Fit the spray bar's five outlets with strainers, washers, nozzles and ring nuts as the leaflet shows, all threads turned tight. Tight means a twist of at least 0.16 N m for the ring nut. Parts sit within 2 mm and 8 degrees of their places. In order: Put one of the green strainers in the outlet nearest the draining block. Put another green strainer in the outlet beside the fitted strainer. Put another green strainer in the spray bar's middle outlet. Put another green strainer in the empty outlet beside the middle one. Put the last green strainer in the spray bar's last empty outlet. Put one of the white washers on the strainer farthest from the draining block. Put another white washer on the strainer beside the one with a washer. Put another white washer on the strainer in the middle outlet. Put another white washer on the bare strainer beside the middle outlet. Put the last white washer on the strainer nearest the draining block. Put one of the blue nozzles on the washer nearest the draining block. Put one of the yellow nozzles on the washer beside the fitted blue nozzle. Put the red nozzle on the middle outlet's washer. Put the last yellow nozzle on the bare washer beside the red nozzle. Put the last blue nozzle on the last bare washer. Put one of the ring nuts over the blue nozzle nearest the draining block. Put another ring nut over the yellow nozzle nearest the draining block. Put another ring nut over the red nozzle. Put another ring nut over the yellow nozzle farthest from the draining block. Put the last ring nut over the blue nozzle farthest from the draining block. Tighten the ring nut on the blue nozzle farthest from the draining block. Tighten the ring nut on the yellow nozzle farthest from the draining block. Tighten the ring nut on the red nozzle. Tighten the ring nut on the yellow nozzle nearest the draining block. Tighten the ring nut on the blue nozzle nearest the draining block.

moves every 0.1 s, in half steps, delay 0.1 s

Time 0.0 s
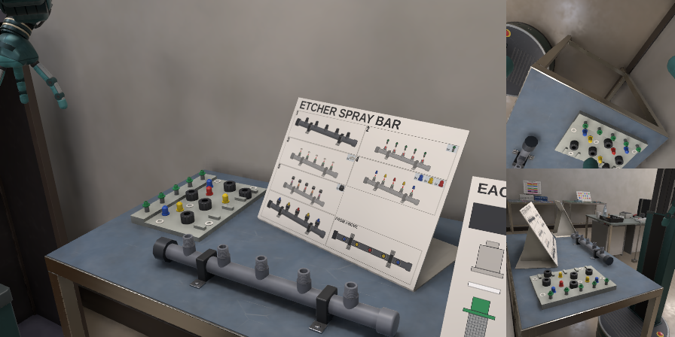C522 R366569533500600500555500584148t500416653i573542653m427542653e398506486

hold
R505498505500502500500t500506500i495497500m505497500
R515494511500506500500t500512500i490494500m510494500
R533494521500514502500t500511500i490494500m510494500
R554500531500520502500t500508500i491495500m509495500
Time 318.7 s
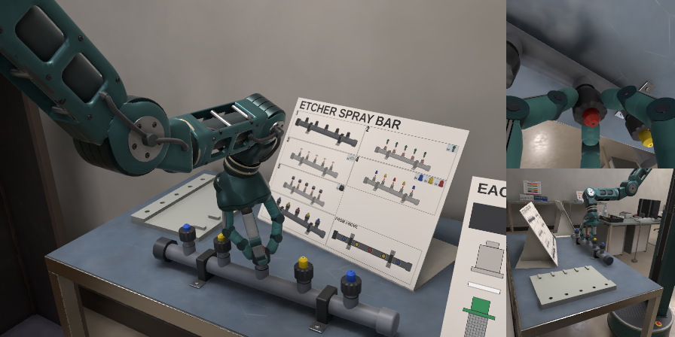C522 R497620442520597485580475446026t500478653i517510652m481511653e459547391

R500500500502620498500i478488487m526482483
R500498500502620498500i478488486m525483483
R502498500501620496500t499521490i478488486m525483483
R502500500499612496500t499521490i478488486m525483483
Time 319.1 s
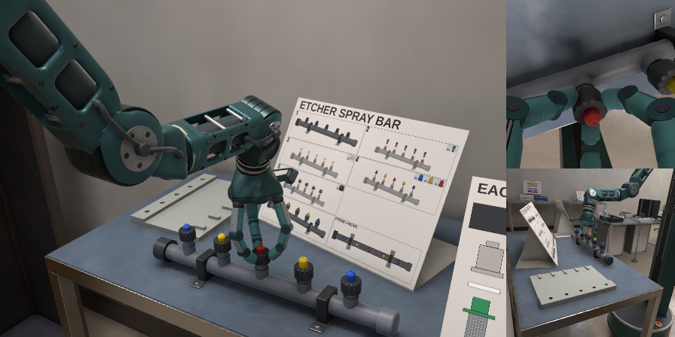C522 R497620442501597476509476403026t500478653i517510652m482511653e457549389

R500498500499572496500t499521490i478488486m524483483
Rt499521490i478488486m524483483
R498498502500504498500t499521490i478488486m524482483
Rt499521490i478488486m524482483
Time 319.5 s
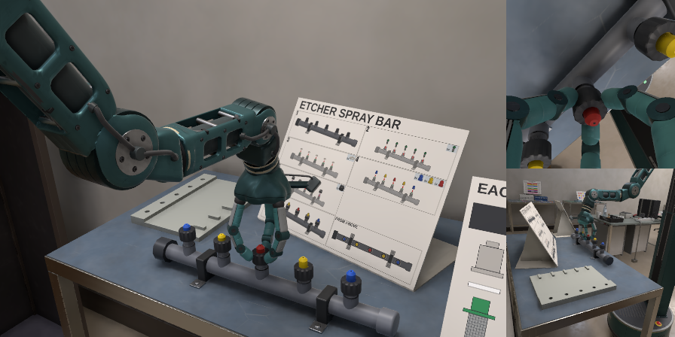C522 R497620442491597477467476409026t500478653i517510652m482511653e456550388

Rt499516493i483491490m519486488
R498498502500496498500t500506498i494497497m507495497
R498498502500488498500t500499500i501500500m499500500
R496498501500448500500t500499500
R496500501500404500500t500498500i501500500m498501500
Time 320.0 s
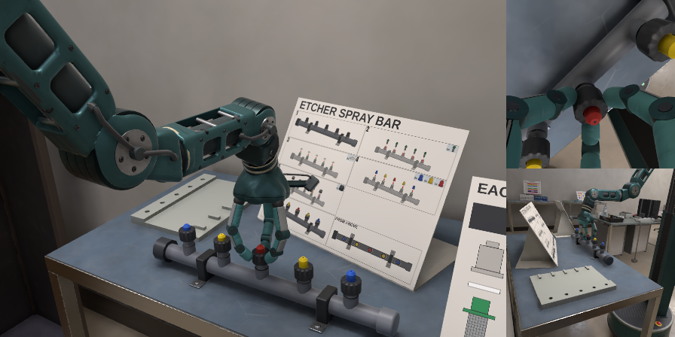C522 R497620442493597477475476406029t500476653i520511653m481511653e456550388

R498500500500382498500t500498500m497502500
R498500500500380500500t500495499i504502499m494503500
R498500500500380500500i505503499
R500500498500380502500t500498500i505503499
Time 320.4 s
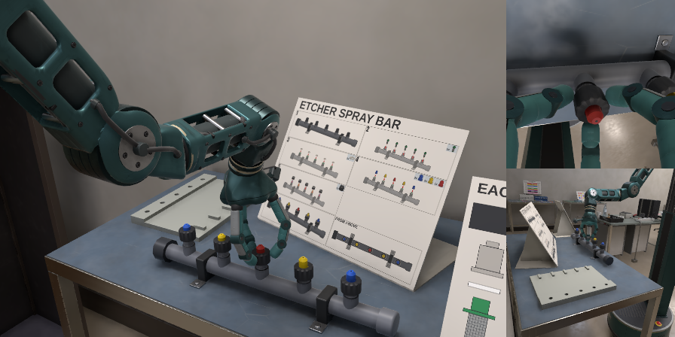C522 R496620442514597479554475419037t500472653i523513652m477513653e457549389

R500498498500382502500i502501500
R499498496500382502500
R499500496500380500500
R502500498500380500500
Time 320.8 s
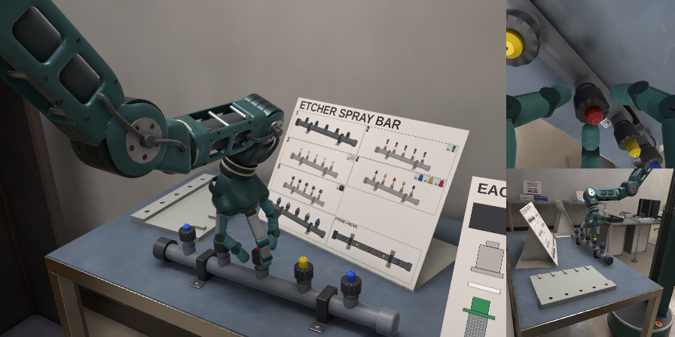C522 R496620442524597495595476481042t500471653i526515652m475514653e459547391

R502500498498382500500
R500500498498382500500
R500500498498380500500
R502500500500380500500
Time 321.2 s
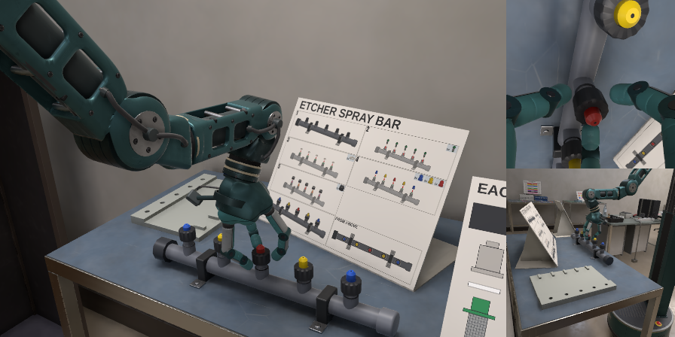C522 R497620442517597518568475569042t500471653i525515652m475514653e459546393

R502498500500380500500
R502500500500380500500
R502500500498380500500
R502500500498382500500
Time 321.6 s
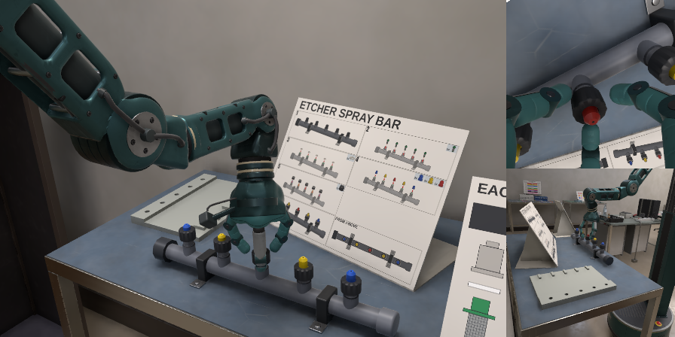C522 R497620442497597525488475596042t500471653i525515652m475514653e458546393

R502500502500382500500
R502500502500382500500
R502500502500380498500
R500500502502380500500
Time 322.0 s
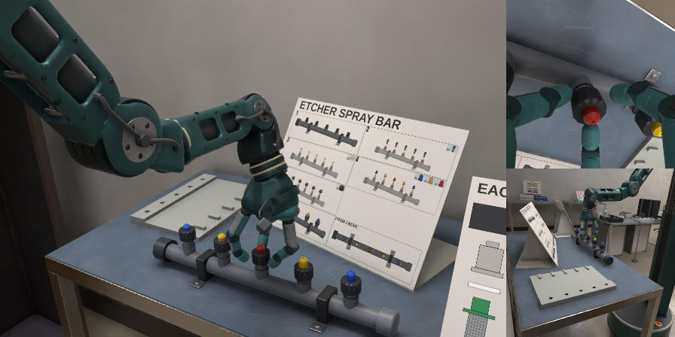C522 R497620442479597513418475552042t500471653i525515652m475514653e457547392

R500500502502382500500
R501500504500382500500
R498500502500380500500
R500500502502388500500
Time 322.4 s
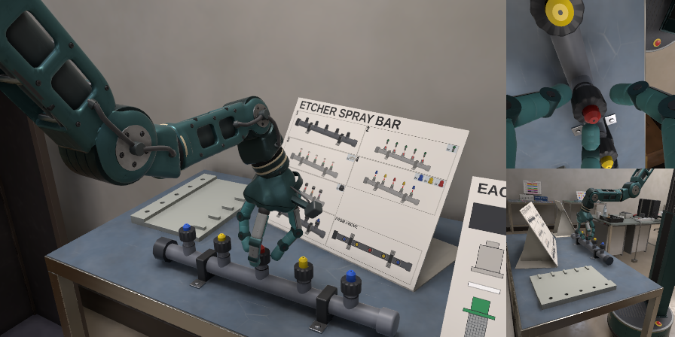C522 R497620442477597491408475468042t500471653i525515652m475514653e456549390

R502500500502432500500
R502500500502476500500
R500500500500496500500
hold
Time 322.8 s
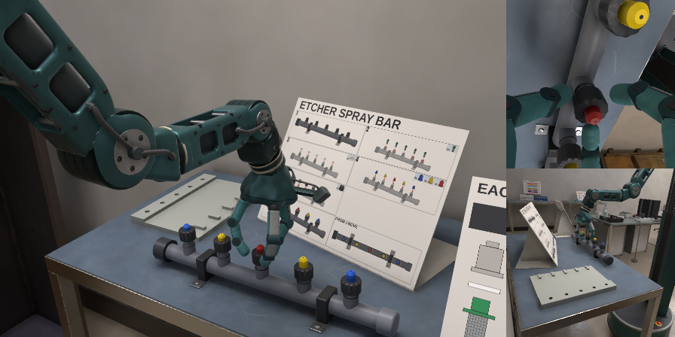C522 R497620442482597484429476434042t500471653i525515652m475514653e456550388

hold
R500500498500502500500t500504500i498499501m503498500
R500500498500512500500t500506500i496498501m505497500
R499500496500552500500t500506500i496498500m505497500
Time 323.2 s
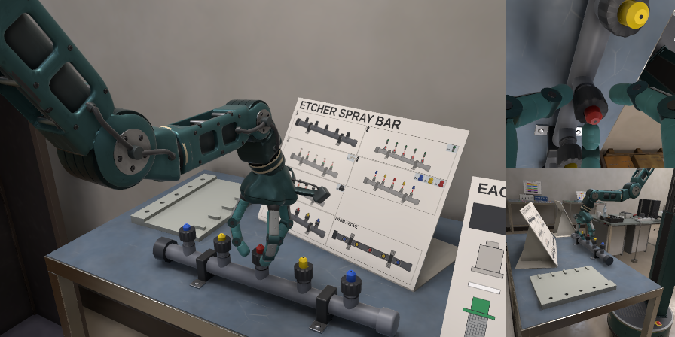C522 R497620442482597483428476435039t500473653i525514653m476514653e455550388

R499500496500596500500t500506500i495497500m505497500
R499500496500616500500t500501499i495497499m505497499
R499502496500618500500i495497500m505497500
R499502494498620500500t500503499i499499500m501499500
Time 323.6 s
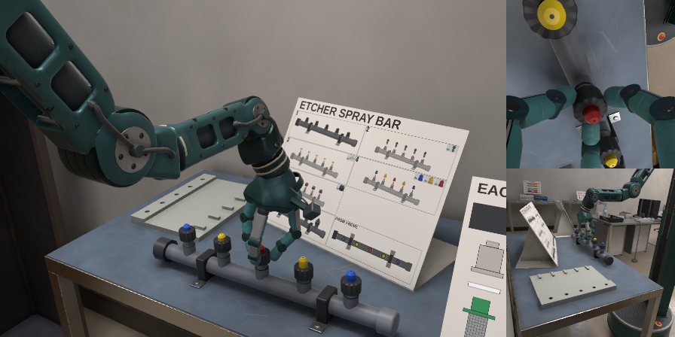C522 R497620442475597499403475495029t500475653i520511653m481511653e455549389

R497500495498620500500t500511496i491495496m510494495
R497500497498620498500t500519493i483490490m519489489
R495500497498618500500t500523490i477487486m526485483
R495500497500618500500t500522490
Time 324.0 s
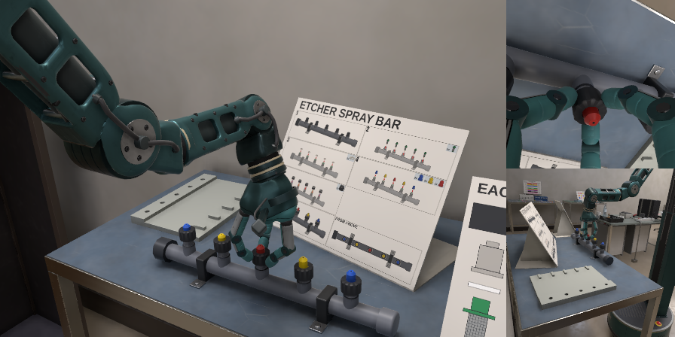C522 R497620442484597518436476573026t500477653i517510652m482511653e457548391

R494498499500620500500
R494498499500620502500m525485484
R494500501500620502500m525485484
R494498501500618502500
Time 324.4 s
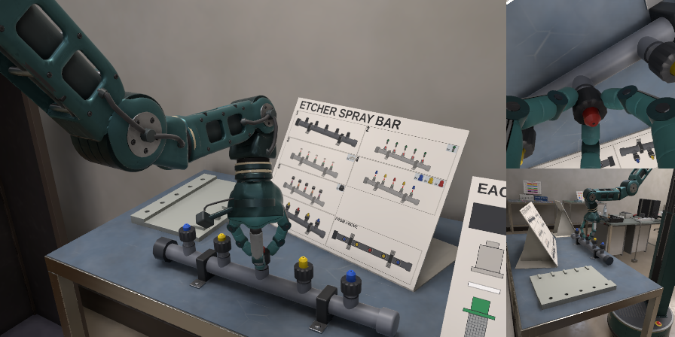C522 R497620442505597524516475596026t500478653i517510652m482511653e458546393

R494498501500618502500
R497498503502620502500
R497498503502620500500
R497498503502620500500
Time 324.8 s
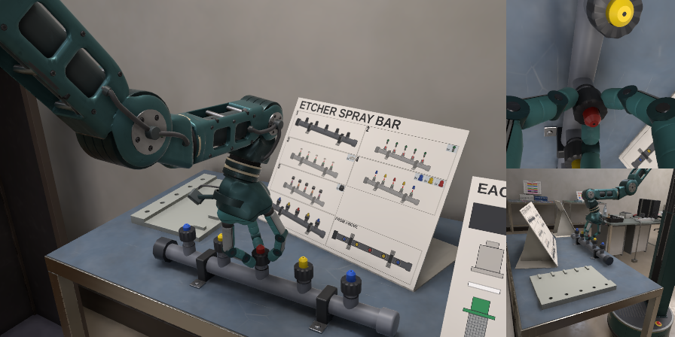C522 R497620442521597511584476548025t500478653i517510652m482511653e460545393

R499498504502620500500
R499500504502620500500t500520490m525484483
R499500504502620500500
R501498504503620497500
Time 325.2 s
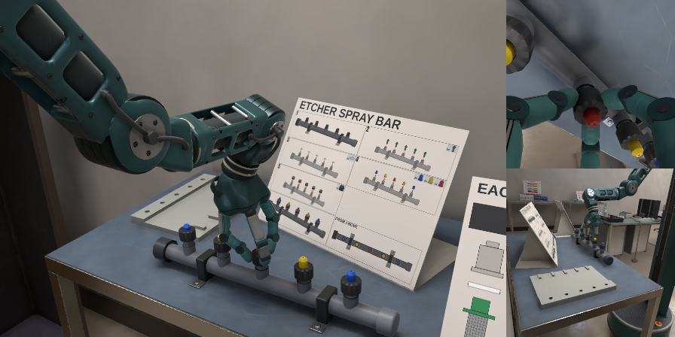C522 R497620442522597490590476465025t500478652i517510652m482511653e460546392

R500498502502620498500
R502500502502620498500
R502500502502622498500i478488486m525484483
R502498500501622496500i478488486m525484483
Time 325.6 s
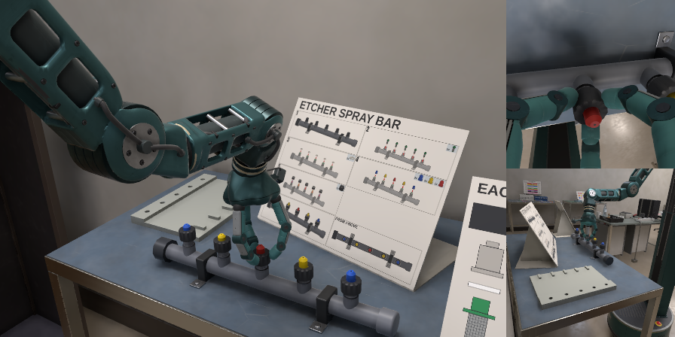C522 R497620442506597476530475408025t500478652i518510652m482510653e458548389

R502498500501612496500m525484484
R500500502502570498500i478488487m525484484
R500498502502526498500i478488487m525484484
Ri477488487m525484484
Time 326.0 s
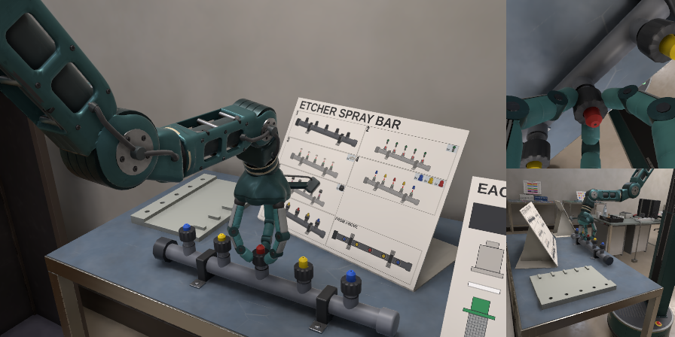C522 R497621442491597477470476408025t500478652i518510652m482510653e456549388

R498498502i477488487m525484484
Rt500515494i483491491m519487489
R498498502500498498500t500505498i494497497m507496497
R498498502500488500500t500499500i501500500m499500500
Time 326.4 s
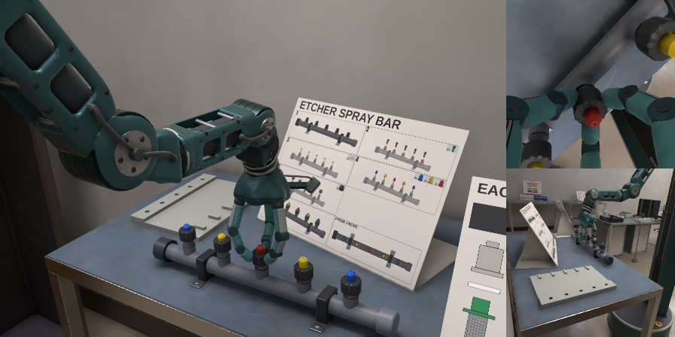C522 R497620442492597477467476409026t500477653i518510652m482510653e456550388

R498498500500446500500t500499500m499501500
R498500500500404500500t500499500i501500500m498501500
R498500502500384498500t500499500i501501500m498501500
R498500500500380500500t500495499i504503499m494504499
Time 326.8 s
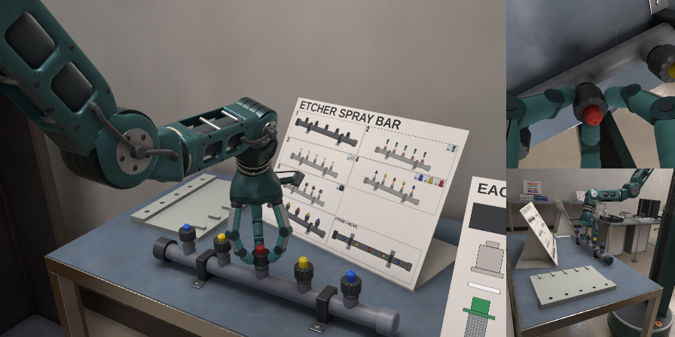C522 R496620442503597476514475404031t500475653i521512653m480511653e456549388

R498498500500380502500i505503499
R498498500500380502500t500498500m496502500
R500498500500382500500i502501500
R499500496500382500500
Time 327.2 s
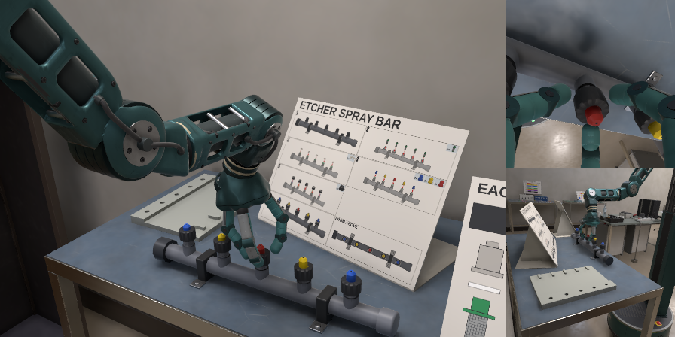C522 R496620442521597487584475451042t500471652i525515652m475514652e458548390

R499500496500382502500
R501500496500380502500
R502500498500380500500
R500500498498382500500
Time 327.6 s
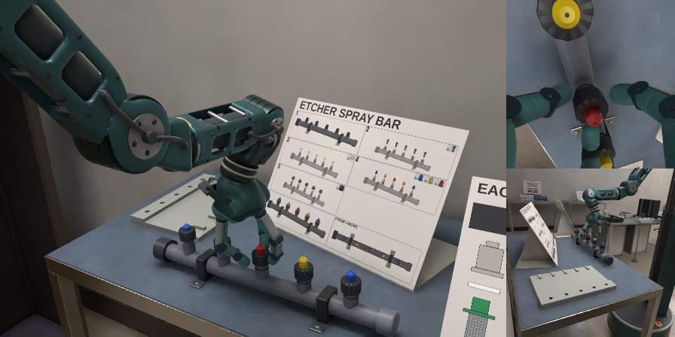C522 R497620442523597509591475534041t500471653i525515652m475514653e460546392

R500500500498382500500
R502498500500382500500
R502500500500380500500
R502500500500380500500
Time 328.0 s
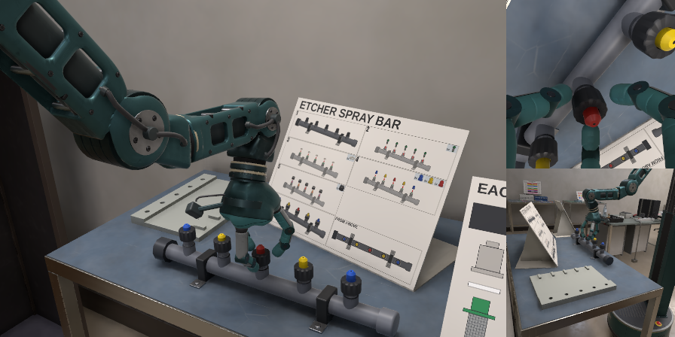C522 R497620442508597523532475592041t500471653i525515652m475514653e459546393

R502500500500380500500
R502500500500382498500
R502500500500380498500
R502500502500380500500
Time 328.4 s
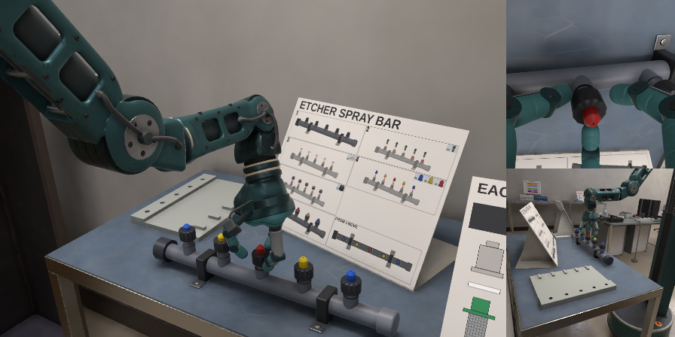C522 R497620442487597521448475582041t500471653i525515652m475514653e458547392

R503500503500382500500
R502500502500382498500
R500500502500382498500
R498500502500380500500
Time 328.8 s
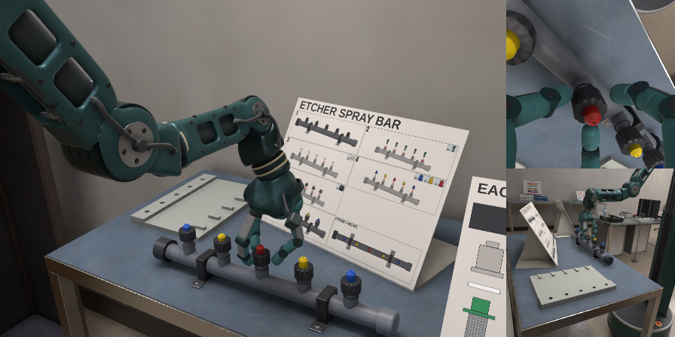C522 R497620442476597502404476512041t500471653i525515652m475514653e456548390

R498500502500380500500
R500500502502390500500
R502500502502430500500
hold
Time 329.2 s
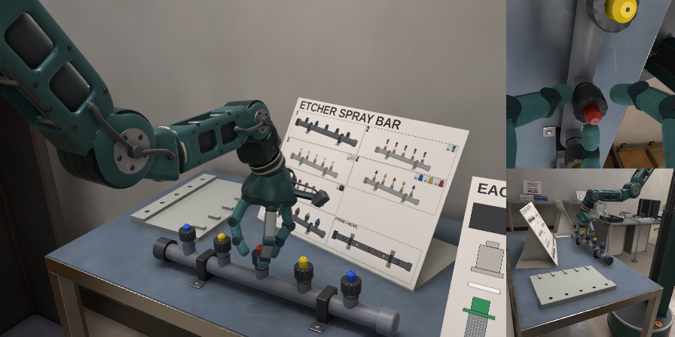C522 R497620442482597484426476437041t500471653i525515652m475514653e455549389

hold
hold
Rt500503500i499499501m503499500
R500500498500512500500t500506500i497498501m504497500
R500500498500552500500i496498500m504497500
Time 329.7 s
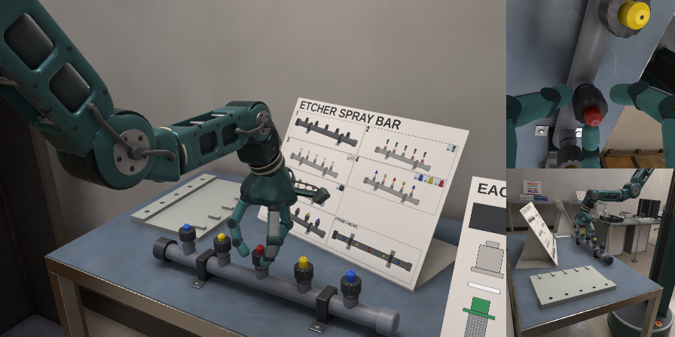C522 R497620442483597483429476434040t500472653i525515652m475514653e455550388

R499500496500594500500t500506500i495497500m505497500
R499500496500616500500t500500499i495497500m505497500
R499502494500620500500t500500499i495497500m505497500
R499502494498620500500i495497500m501500500
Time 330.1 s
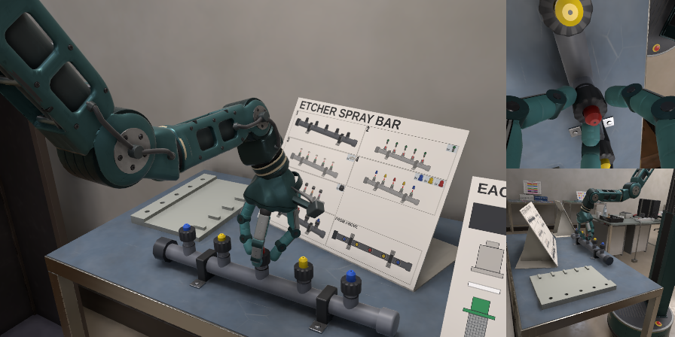C522 R497620442476597497404476485030t500476653i520512653m481511653e455549389

R497500497498620500500t500510497i492495496m509495496
R497500497498620500500t500518493i485491491m519489489
R498500498500620500500t500523490i479488486m526484483
R498500498500618500500m526484483
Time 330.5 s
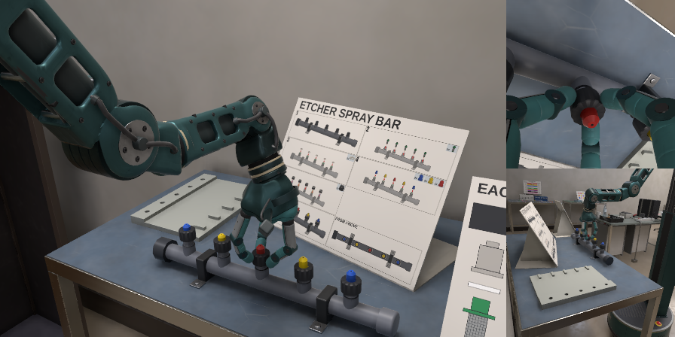C522 R497621442482597517428475565027t500476653i516509652m481511653e457548391

R498498498500618500500i481489488m526484483
R498498498500620500500m525484484
R498498498500620502500m525484484
R498498498500620502500m525484484
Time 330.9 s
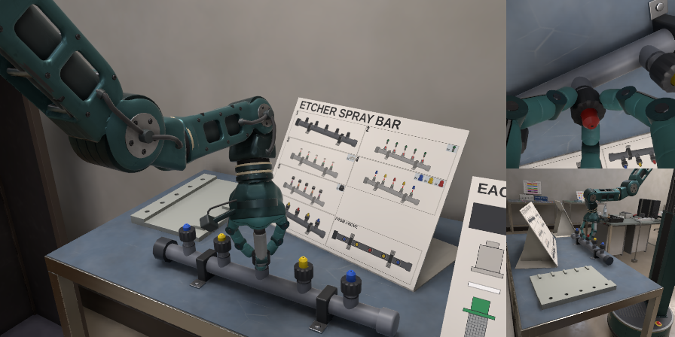C522 R497621442502597524504475597026t500477652i516509652m481511653e458546393

R498498498500620502500t500520491m525484484
R496498501502620502500m525484484
R496498501502620502500m525483484
R496498501502620502500m525483484
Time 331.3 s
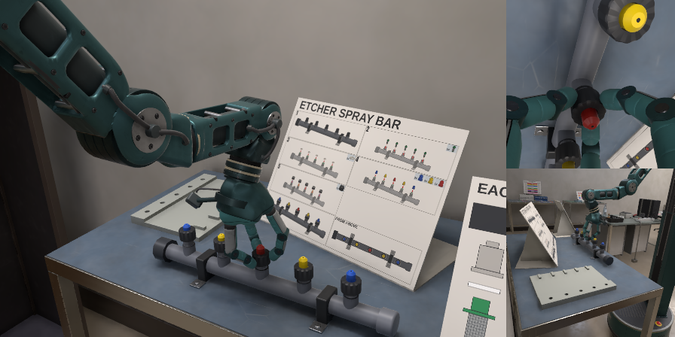C522 R497621442520597513578476558026t500477652i516509652m481511653e460545393

R496498501502620500500m525483484
R496498501502620500500m524483483
R496498501504620499500m524483483
R498500500504622499500m525483483
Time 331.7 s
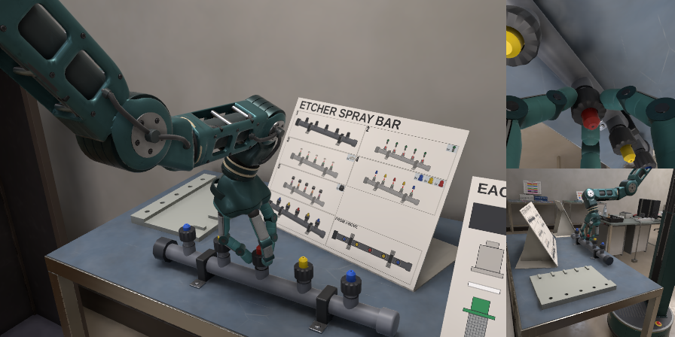C522 R497621442524597493594475476026t500477652i516509652m481511653e460546392

R498498502502622498500m524483484
R498498502502620498500m524483483
R498500502502620498500i480490488m524482483
R498498500502620498500t499521490i480490488m524482483
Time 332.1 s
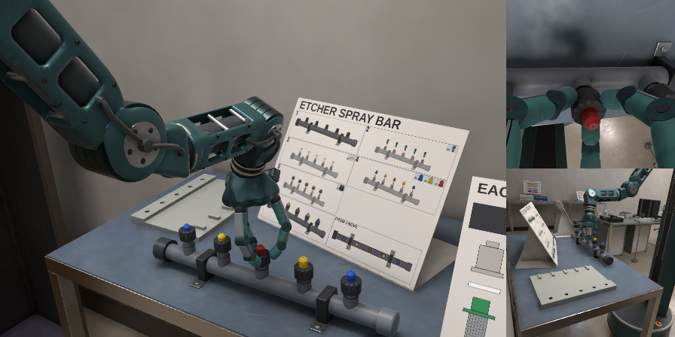C522 R497621442510597477540475412026t500477652i516509652m481511653e458548389

R498498502502612498500t499521490i480490488m524482483
R498500502502570498500t499521490i480490488m524482483
R497498505502526498500t499521491i480490489m524482484
R497498505t499521491i480490489m524482484
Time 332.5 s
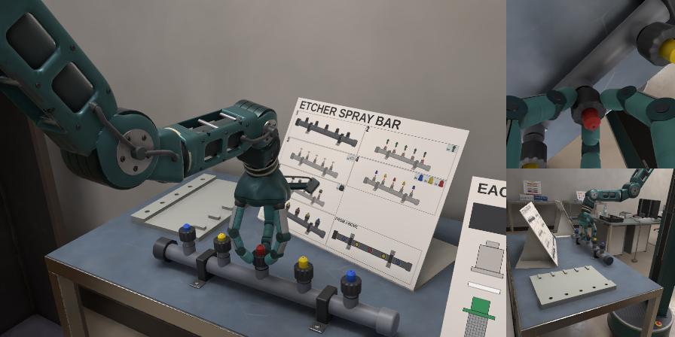C522 R497621442492597477470476408026t500477652i516509652m481511653e456549388

Rt499521490i481490488m524481483
Rt499516493i485492492m518486488
R497498505500498500500t500505498i495497498m507495497
R497498505500488500500t500499500i501500500m499500500
R495498505500446500500t500499500
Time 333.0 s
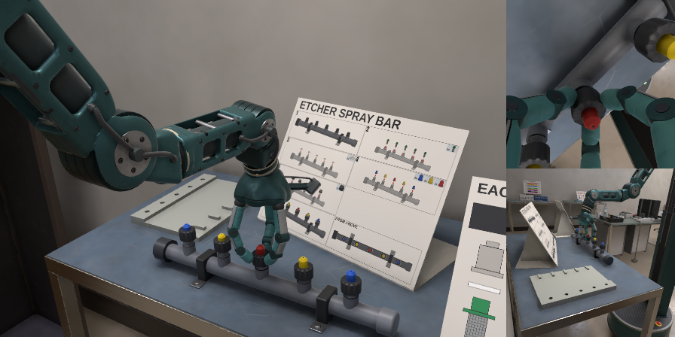C522 R497621442492597477468476409027t500476653i517510652m481511653e456550388

R495500503500404500500t500499500i501501500m499501500
R497500503500384500500t500499500i501500499m498501500
R497498503500380502500t500495500i505503499m494503500
R496498501500380502500i505503499
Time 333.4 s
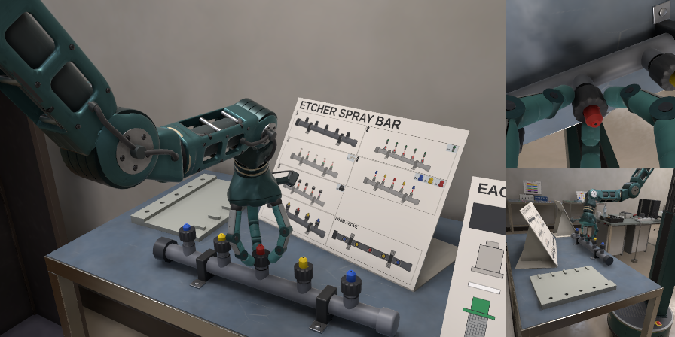C522 R496621442507597476524475406032t500474653i520512653m480512653e457549388

R500500498500382502500t500499500i505503500
R500500498500382502500i502501501
R500500498500380502500
R500500498500380500500
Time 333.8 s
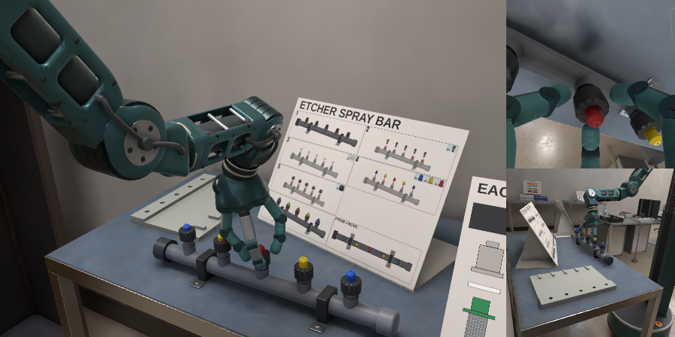C522 R496621442522597490588475460042t500471653i526515652m475514653e459547390

R500498498500382500500
R502498498500382500500
R502500498498382500500
R500500498498380500500
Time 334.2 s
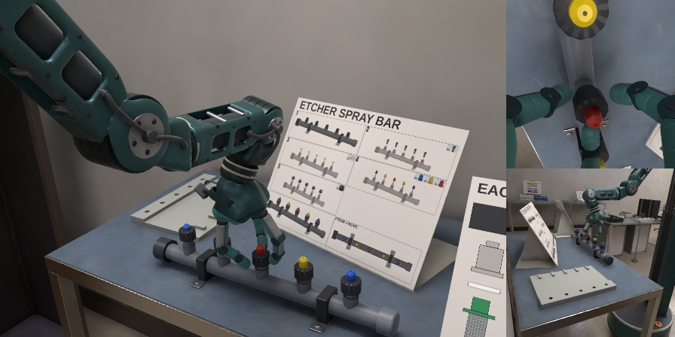C522 R497621442522597512587475543042t500471653i526515653m475515653e459546392

R502500500498380500500
R502500500498380500500
R502500500500382500500
R502500500500380500500
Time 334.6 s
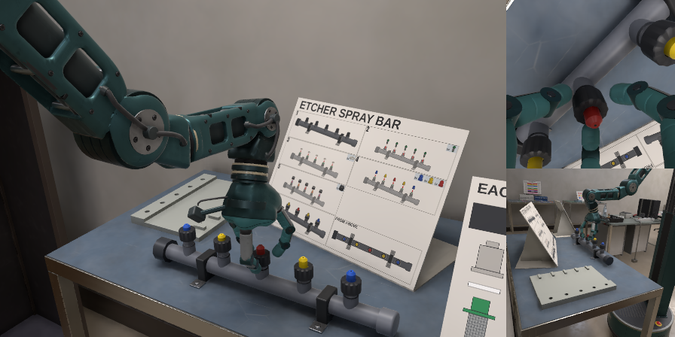C522 R497621442505597524521476595042t500471653i525515653m475515653e459546393

R502500500500380500500
R502500502500380500500
R502500502500380500500
R503500503500382498500
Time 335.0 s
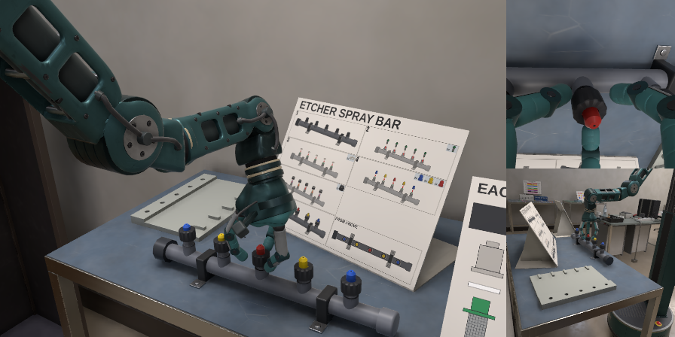C522 R497621442484597519439475575042t500471653i525515653m475515653e457547392

R500500502500382498500
R498500502500382500500
R500500502500390500500
R502500502502430500500
